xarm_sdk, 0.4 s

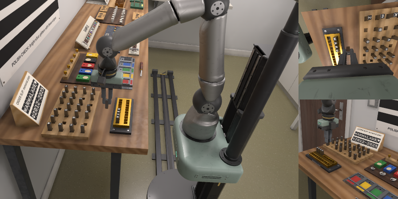R 441 32 104, 0 1 -100, 100 -1 0, 11. Base. Camera 351 773 687, -8 -79 -60, -99 1 11
arm.set_servo_cartesian([441.0, 32.4, 103.9, 179.8, -0.4, 89.7])
arm.set_gripper_position(84)
base.move(0.0, 0.0, 0.0)

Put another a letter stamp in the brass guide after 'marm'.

arm.set_servo_cartesian([396.6, 5.0, 99.7, 180.2, -0.1, 89.7])
arm.set_gripper_position(0)
base.move(0.0, -0.2, 0.0)
